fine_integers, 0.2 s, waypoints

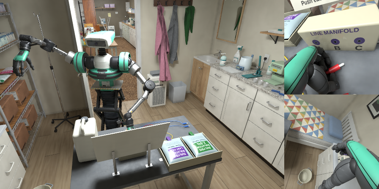R 482 -376 1366, 0 0 -100, 100 0 0, 96, tips 15 -12 123, 21 106 124, 4 106 125, -13 107 122, -28 104 102. L 520 300 795, 25 -20 -95, -63 -78 0, 14, tips 18 -26 106, 18 -67 107, 6 -44 74, -10 -40 66, -22 -39 60. Base. Camera 1503 498 1754, -88 -9 -46, -9 100 -2
48249,-37584,136641,-22174,-22217,-5,9600,1496,-1203,12307,2111,10564,12424,395,10632,12533,-1254,10668,12163,-2814,10435,10223,51976,30002,79548,28253,-9918,4731,1409,1761,-2647,10575,1766,-6741,10735,616,-4370,7438,-961,-4047,6638,-2153,-3932,5969,0,0,0

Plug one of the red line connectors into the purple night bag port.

48421,-37517,136582,-22167,-22212,18,9600,1492,-1200,12307,2112,10562,12425,393,10631,12533,-1256,10666,12164,-2816,10434,10224,51882,30055,79058,28275,-9914,4679,1447,1661,-2645,10675,1752,-6772,10780,613,-4373,7497,-963,-4046,6648,-2140,-3939,5965,9,12,1
